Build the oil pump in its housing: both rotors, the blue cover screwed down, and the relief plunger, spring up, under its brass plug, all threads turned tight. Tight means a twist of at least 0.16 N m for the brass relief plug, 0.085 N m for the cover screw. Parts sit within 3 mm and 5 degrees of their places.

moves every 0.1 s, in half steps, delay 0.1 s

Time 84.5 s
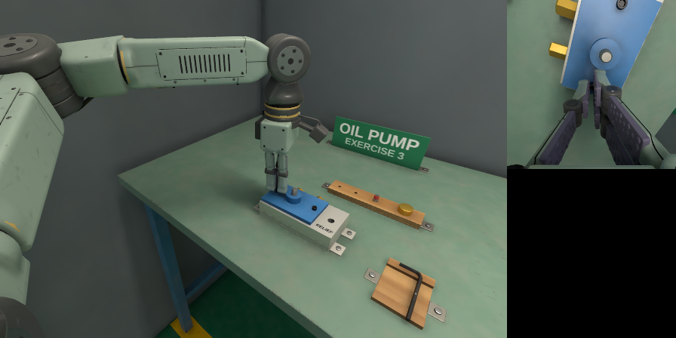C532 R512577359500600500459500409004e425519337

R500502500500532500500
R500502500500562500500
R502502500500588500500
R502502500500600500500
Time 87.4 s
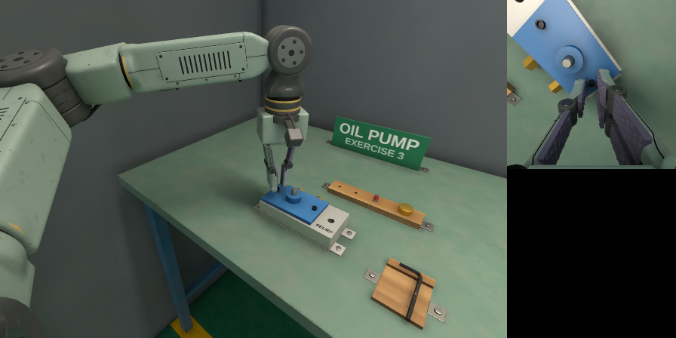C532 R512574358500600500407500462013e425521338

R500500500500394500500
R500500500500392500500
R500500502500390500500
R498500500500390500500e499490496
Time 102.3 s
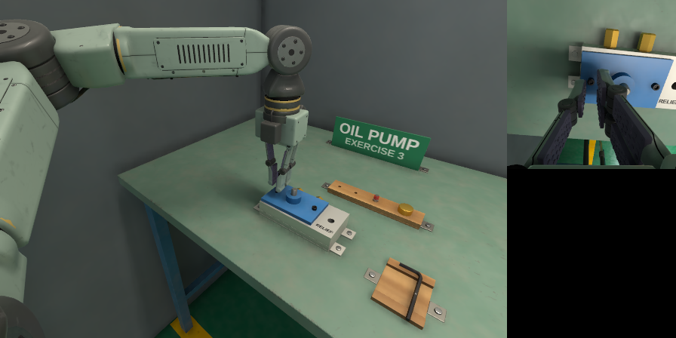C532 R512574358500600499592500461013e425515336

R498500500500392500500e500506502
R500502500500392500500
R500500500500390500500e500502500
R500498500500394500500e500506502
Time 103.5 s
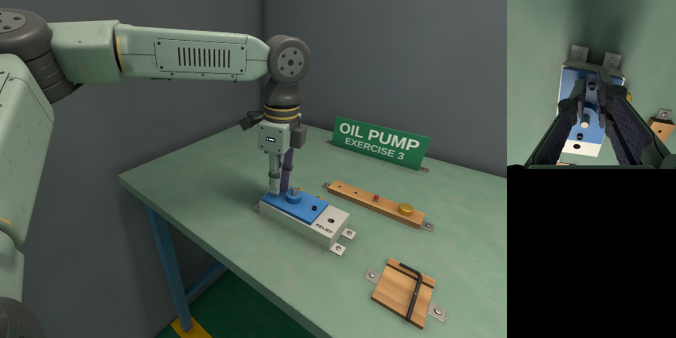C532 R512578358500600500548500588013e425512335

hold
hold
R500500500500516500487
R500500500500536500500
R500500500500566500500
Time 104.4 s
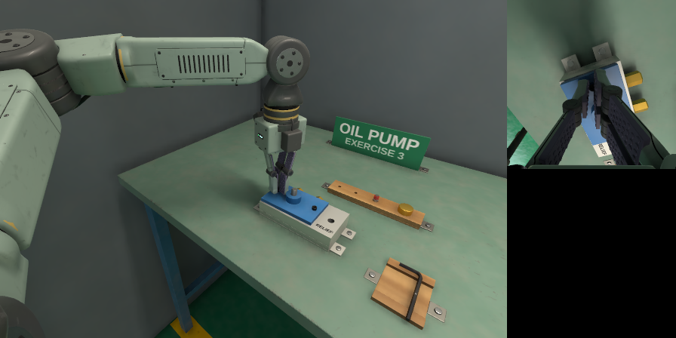C532 R512578358500600500595500530005e424520338

R500500502500610500500
R500500502500610500500
R500500502500610498500
R502500502500610500500e501532508
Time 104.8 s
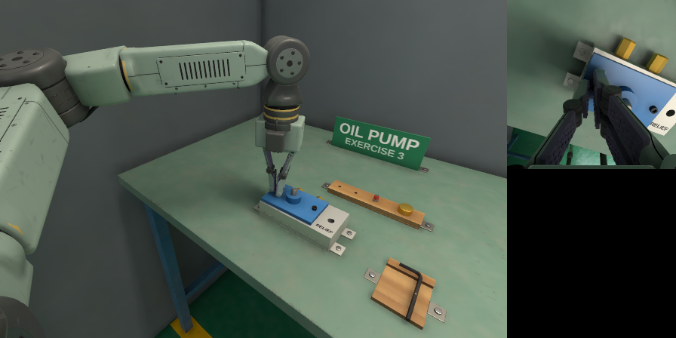C532 R512578359500600500587500451004e424525339

R502500502500608500500
R502500502500610500500
R502500502500608500500
R502500502500608500500
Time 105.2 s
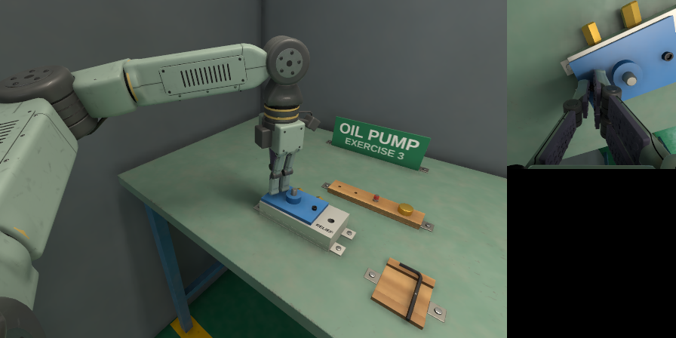C532 R512578359500600500523500403004e425530340

R502500500500608500500e500500500
R502500500500608500500e500488498
R502500500500610500500
R502500500500612500500
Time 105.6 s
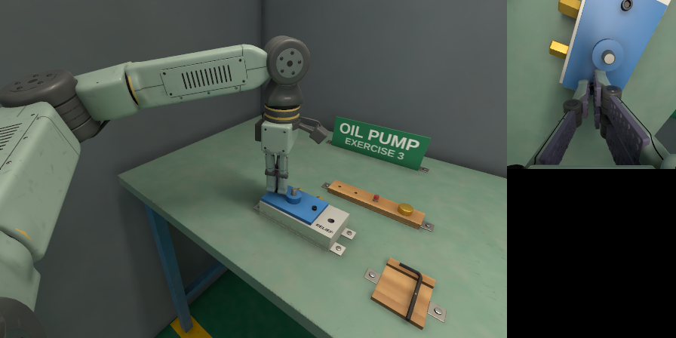C532 R513578359500600500445500416004e425530340

R502500500500608500500e502508502
R502500500500610500500e502486498
R502500500500610500500
R500500500500610500500
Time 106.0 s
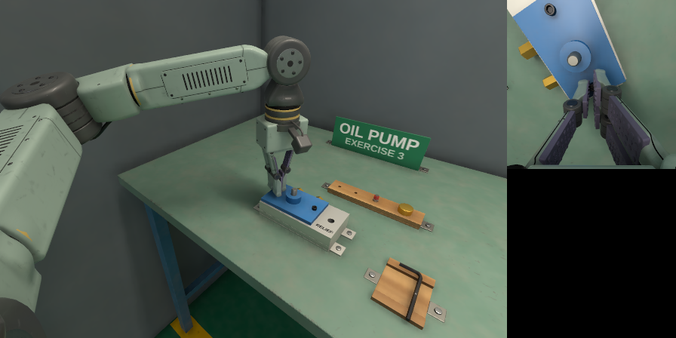C532 R513578359500600500402500482004e425530340

R500500500500610500500
R500500500500608500500e498494498
R500500500500606500500e497482496
R500500500500598500500
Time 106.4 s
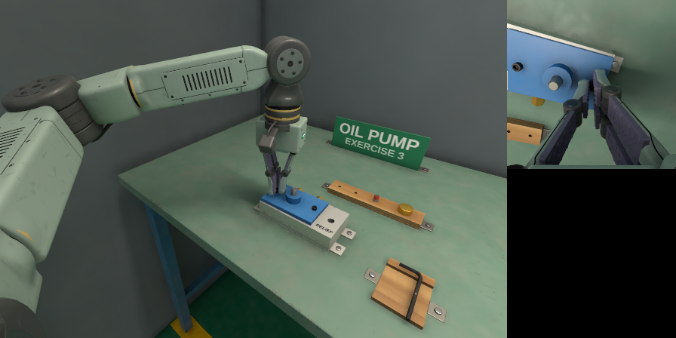C532 R513578358500600500420500560004e425530340

R500500500500584500510
R500500500500552500507
hold
hold
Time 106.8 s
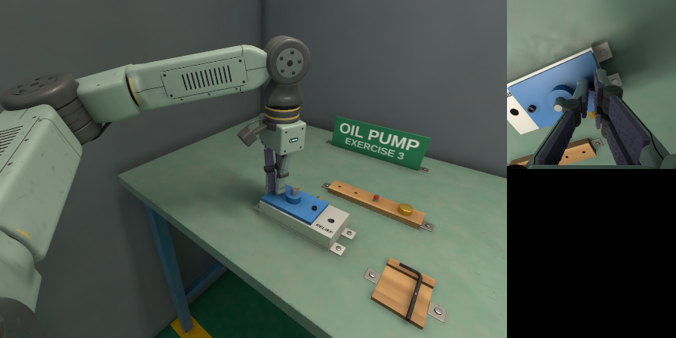C532 R513578358500600500458500591012e425532341

R500500500500500500500
hold
hold
R500486500500486500500
R500472500500468500500
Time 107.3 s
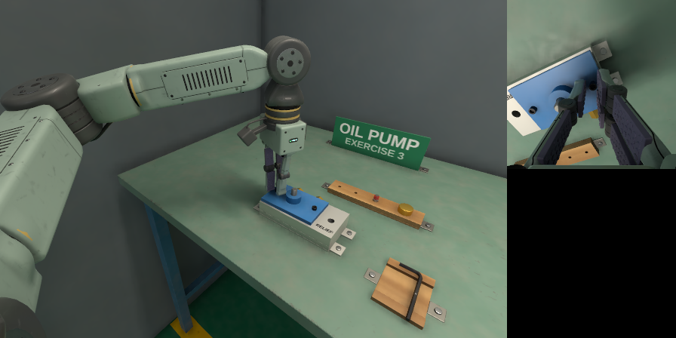C532 R513577358500600500455500589013e425531341

R500478500500438500500
R500494500500410500500
R498500500500394500500
R498500500500392500500
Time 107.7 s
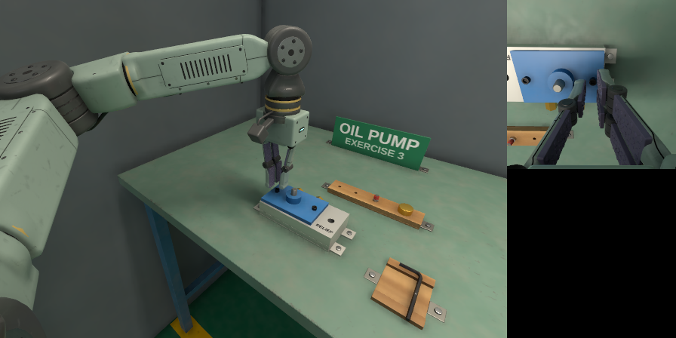C532 R512574358500600500413500549013e425526340

R500500500500390500500
R500500500500394500500
R500500500500394500500
R500500500500392500500
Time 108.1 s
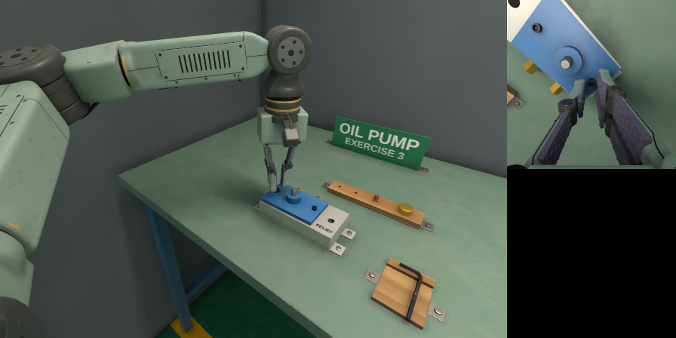C532 R512574358500600500405500469013e425521338

R500500500500392500500
R500498500500394500500e500464488
R500500500500394500500e499482494
R500500500500392500500e496500499
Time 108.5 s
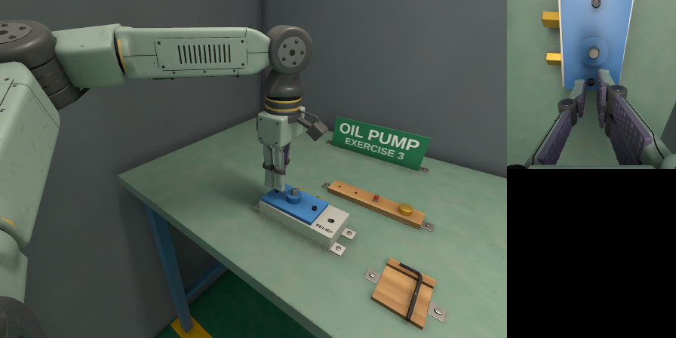C532 R513574358500600500455500411013e425515336

R500500500500390500500
R500500500500394500500e498504500
R498500500500392500500e498508502
R498502500500392500500e498496498
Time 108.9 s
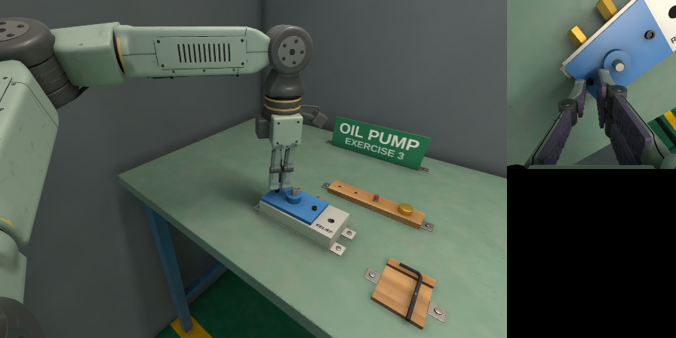C532 R512574358500600499534500406013e425515336

R500498500502392500500e500500500
R500498500500390500500
R500500500500392500500e500500500
R500500500500392500500e500504502
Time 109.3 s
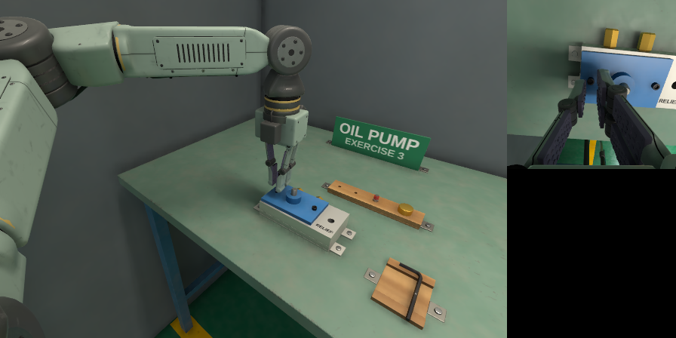C532 R512574358500600500592500460013e425514336

R500502500500390500500
R500500500500392500500e500502500
R500498500500390500500e500506502
R500502500500394500500e501508504
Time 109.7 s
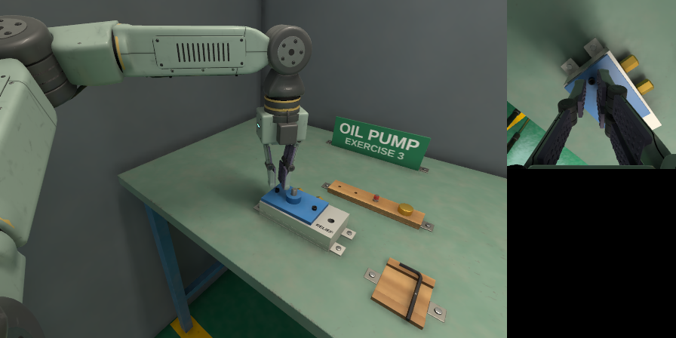C532 R512574358500600500592500538013e425515336

R500500500500408500500e501508504
R500502500500428500500
R500512500500450500500
R500520500500466500500
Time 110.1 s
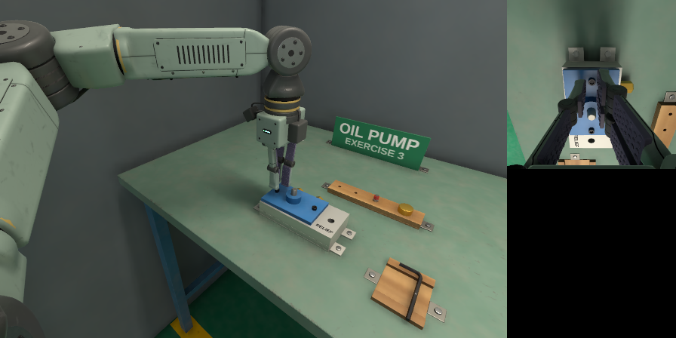C532 R512575358500600500558500581013e425515336

R500518500500480500500
R500512500500488500500
hold
hold
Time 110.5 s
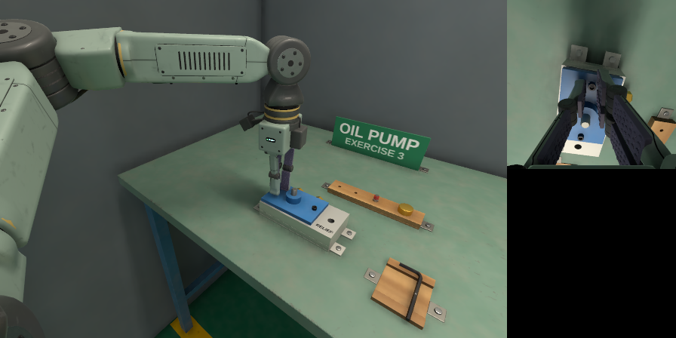C532 R512578358500600500549500587013e425515336

hold
R498500500500516500487
R498500500500536500500
R498500500500566500500e495526507
R500500502500594500500
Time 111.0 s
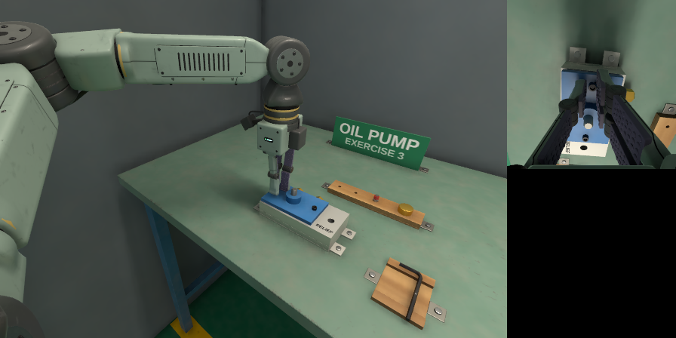C532 R512578358500600500564500577007e424518337

R498502502500608500500
R500502502500608500500
R500502502500610500500
R500502502500608500500
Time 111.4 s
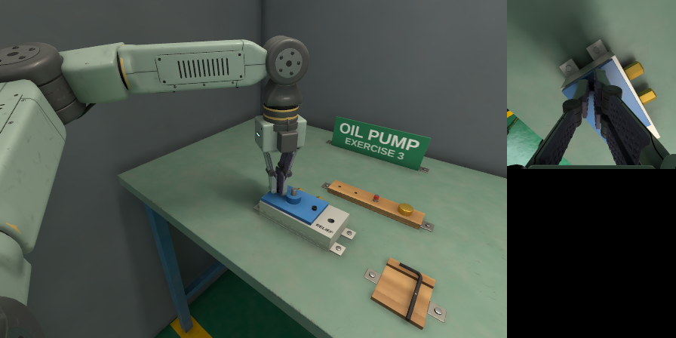C532 R512578358500600500600500508005e424523339

R500502502500610500500
R500502502500610500500
R500502502500610500500e505528507
R502502502500612500500
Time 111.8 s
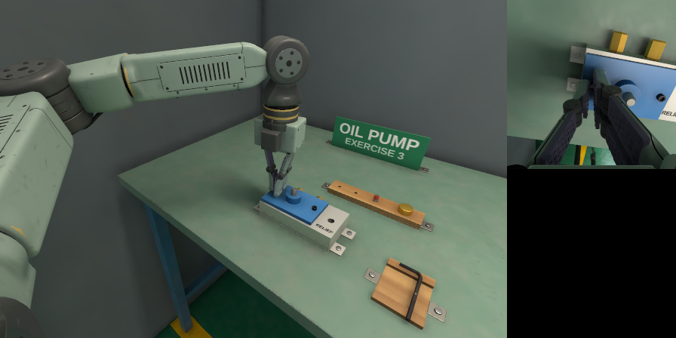C532 R512578359500600500575500433004e424529340

R502502502500610500500
R502502502500608500500
R502502502500610500500e502494500
R502502502500610500500
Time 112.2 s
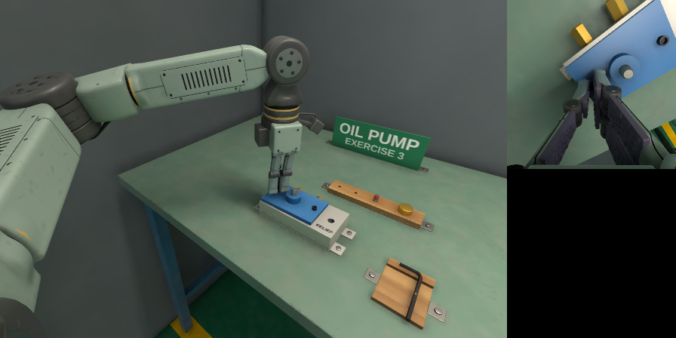C532 R512578359500600500502500400004e425531340

R502502500500610500500
R502502500500608500500
R502502500500610500500e498494498
R502502500500610500500e497482496
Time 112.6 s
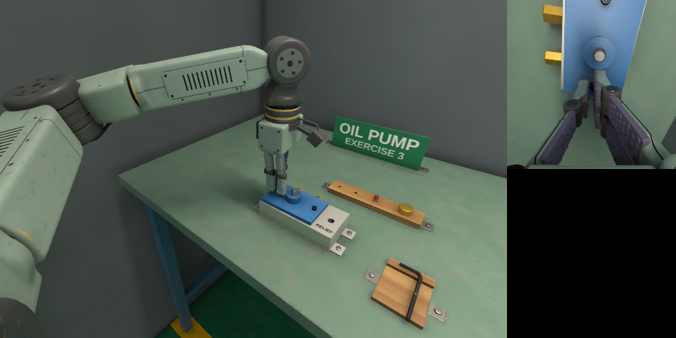C532 R513578359500600500429500429004e425532341

R500502500500612500500
R500502500500612500500
R500502500500608500500
R500502500500608500500e495488497
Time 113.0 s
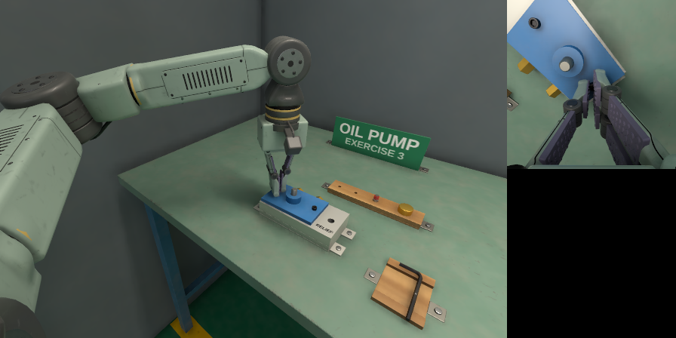C532 R513578358500600500400500504004e426533341

R500502500500610500500
R500502500500608500500
R500502500500600500500
R500502500500584500510
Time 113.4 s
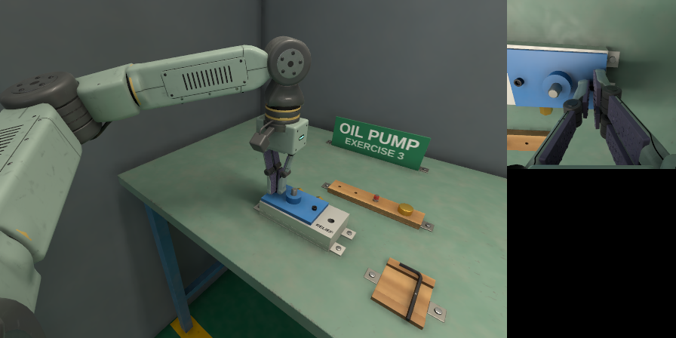C532 R513578358500600500434500575004e425532341

R500502500500552500507
hold
hold
hold
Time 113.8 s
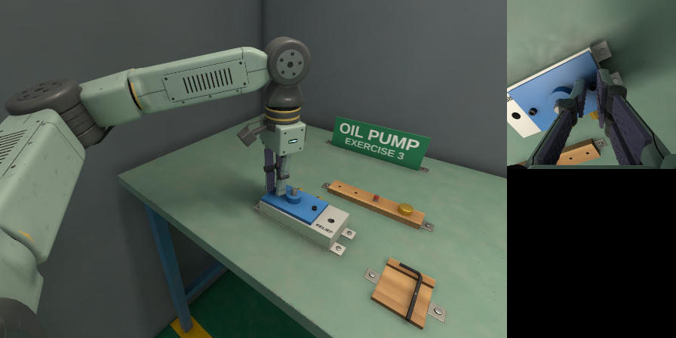C532 R513578358500600500460500592013e426534341

hold
R500484500500486500500
R500470500500470500500
R500476500500438500500
R500492500500408500500
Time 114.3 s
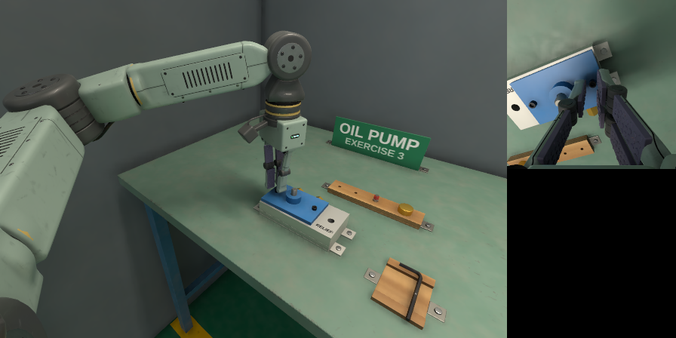C532 R513574358500600500445500584013e426530341

R498500500500396500500
R498500500500392500500
R500500500500392500500
R500500500500392500500
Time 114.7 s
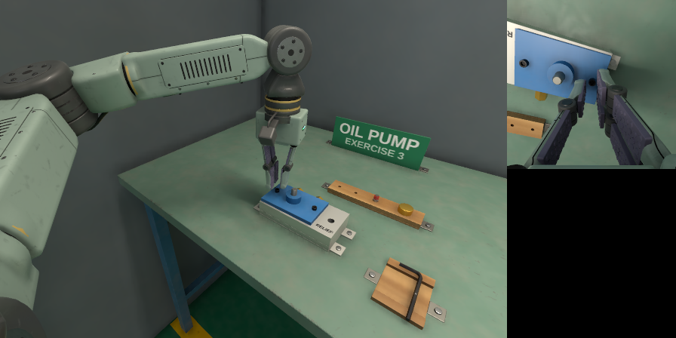C532 R512574358500600500402500522013e425525339

R500500500500392500500
R500500500500392500500e498466490
R500500500500392500500
R500500500500394500500
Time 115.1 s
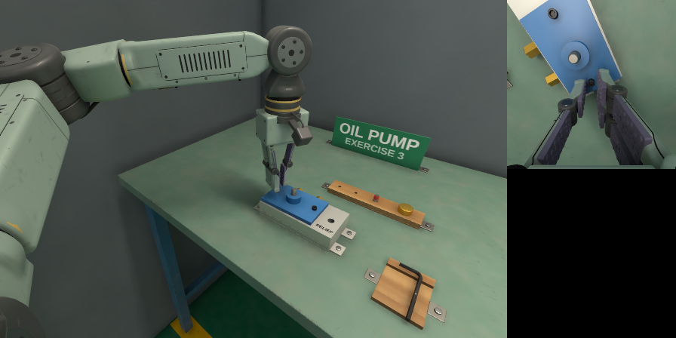C532 R512574358500600500416500445013e425519337

R500500500500392500500
R498500500500392500500e499478492
R500500500502392500500e496500499
R500500502502392500500
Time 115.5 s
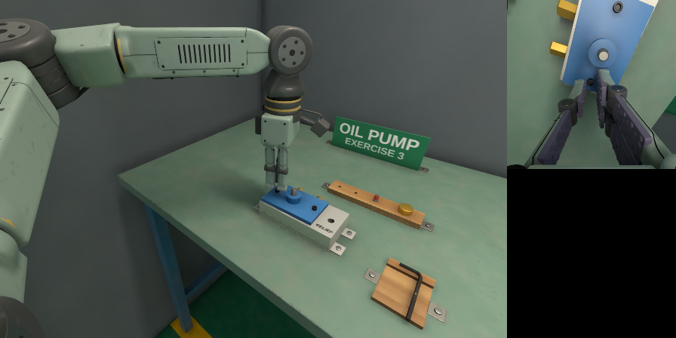C532 R512574358500600500482500402013e425515336

R500500502500394500500e500502500
R498498500500392500500e498506502
R500500500500392500500
R500500500500390500500e500500500
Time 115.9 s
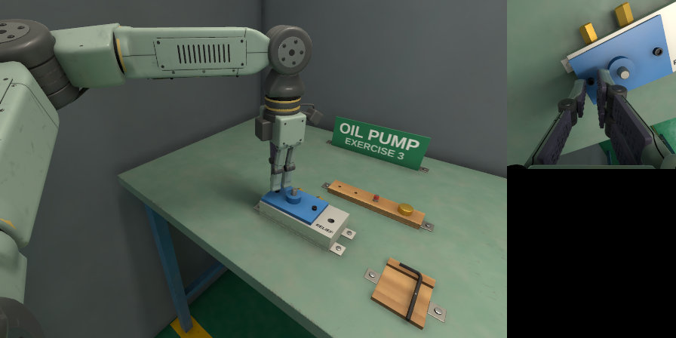C532 R512574358500600500557500418013e425514336

R500500500500390500500e498504500
R500502500500392500500e498498498
R500500500500392500500e498502500
R500500500500394500500
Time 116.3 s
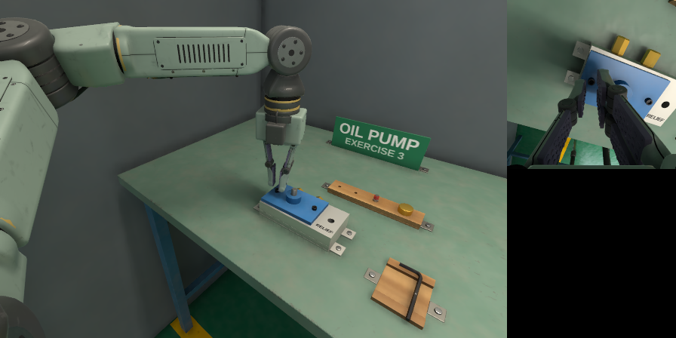C532 R512574358500600500599500486013e425515336

R498500500500394500500e500500500
R500498500500396500500e498508502
R500500500500410500500
R500502500500430500500
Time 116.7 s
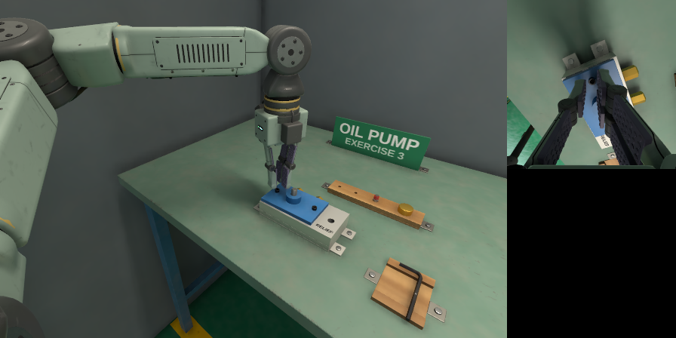C532 R512574358500600500581500559013e425514336

R500512500500450500500
R500522500500468500500
R500520500500480500500
R500512500500488500500
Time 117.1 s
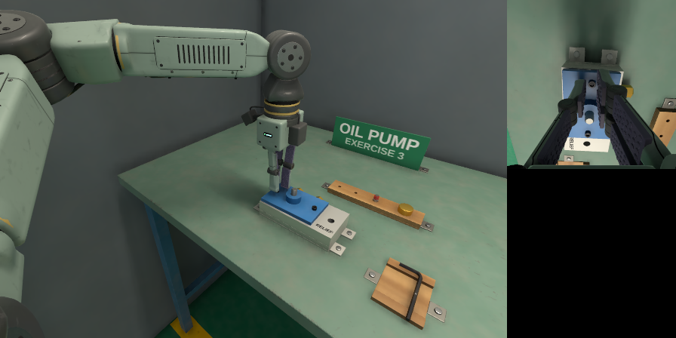C532 R512577358500600500557500582013e425513335

R500506500
hold
R500500500
hold
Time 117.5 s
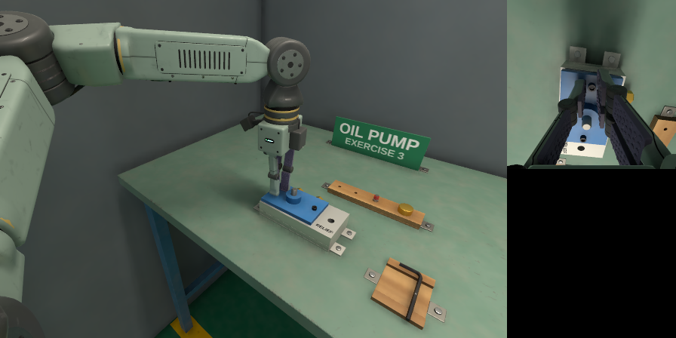C532 R512578358500600500554500584013e425513335

R500500500500502500487
R500500500500516500500
R500500500500534500500
R498500500500566500500e495526509
R498500502500594500500
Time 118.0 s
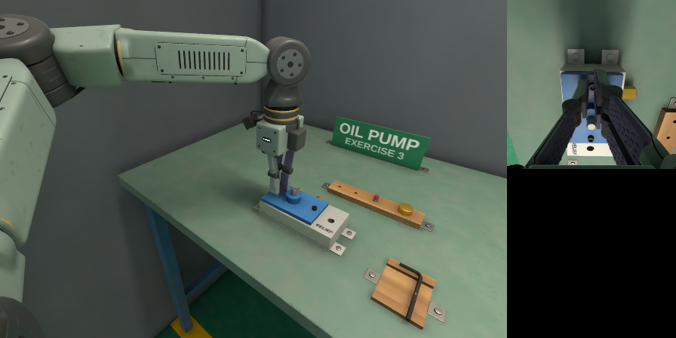C532 R512578358500600500574500567005e424516336

R498500502500604500500
R500500502500606500500
R500500502500608500500
R500500502500608500500
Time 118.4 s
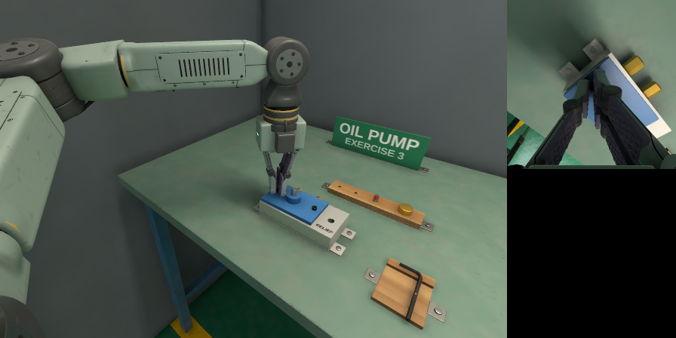C532 R512578359500600500600500494004e424522338

R500500502500608500500
R500500502500608498500
R500500502500610498500e503532508
R502500502500608500500
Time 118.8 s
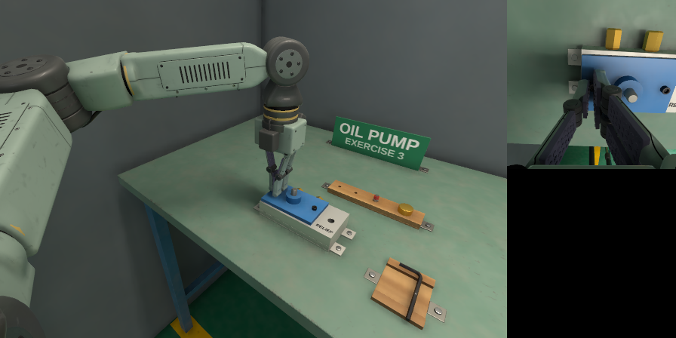C532 R512578359500600500557500418004e424527340

R502500502500608500500
R502500502500608500500
R502500500500606500500
R502500500500606500500
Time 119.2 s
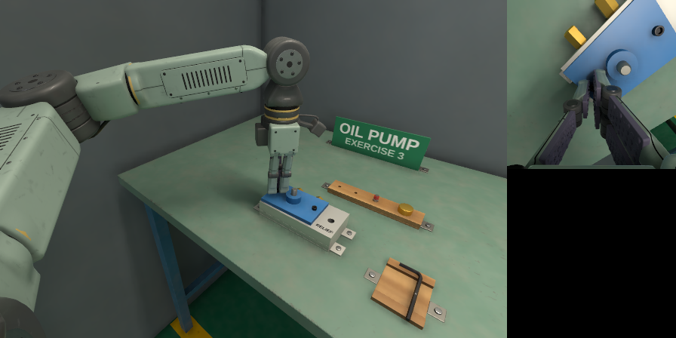C532 R512578359500600500491500400004e425531341

R502500500500610500500e500490498
R502500500500608500500
R502500500500608500500
R502500500500606500500
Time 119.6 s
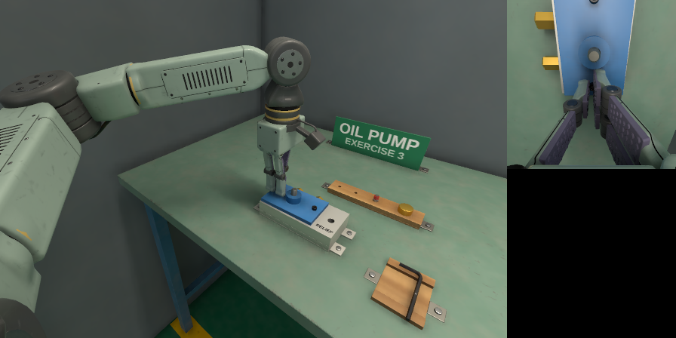C532 R513578359500600500421500439004e425532341

R502500500500606500500e495486497
R500500500500610500500
R500500498500608500500
R500500498500608500500
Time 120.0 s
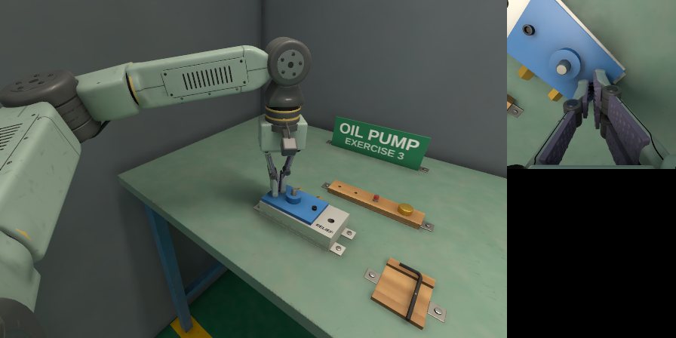C532 R513578358500600500401500513004e425531341

R500500498500610500500
R500500500500606500500
R500500500500598500500
R500500500500584500510
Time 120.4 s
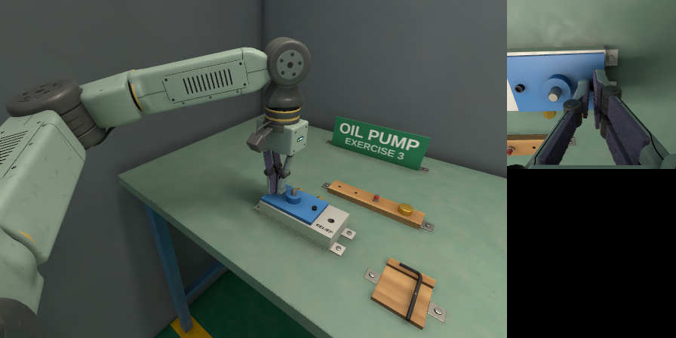C532 R513578358500600500440500580004e426535341

R500500500500550500507
R500500500
hold
R500500500500500500500
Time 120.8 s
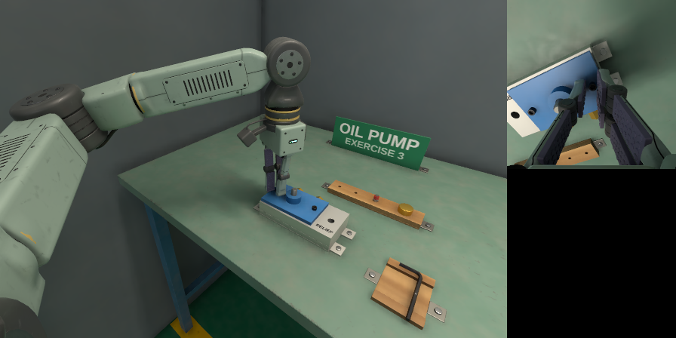C532 R513578358500600500459500591013e426536341

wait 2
R500484500500488500500e495470495
R500470500500472500500e496444490
R500474500500444500500e496450490
R500490500500420500500
